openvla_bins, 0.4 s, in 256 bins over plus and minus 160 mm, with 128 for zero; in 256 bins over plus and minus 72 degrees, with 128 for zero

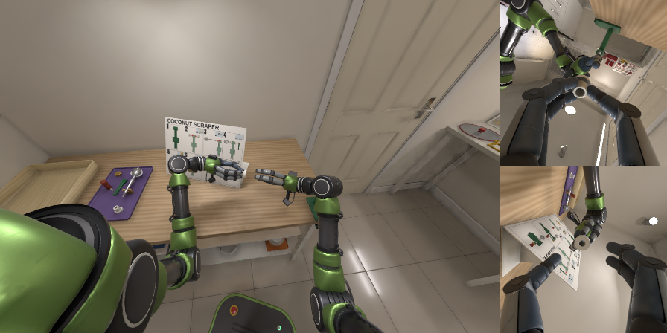R 40 40 642, -96 -19 19, -14 -26 -95, 66, tips 0 -42 145, 12 41 147, -12 41 147. L -42 22 663, 96 25 -15, 25 -45 86, 10, tips 0 12 145, 12 -16 146, -12 -16 146. Base. Head 16 46. Camera 1550, 0 -69 -72

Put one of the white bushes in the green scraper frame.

128 128 128 128 128 128 134 128 128 128 128 128 128 128 128 128 130 128 128 128 132 128 0 128 128 128 128 128 128 128 128 128 128 128 128 128 128
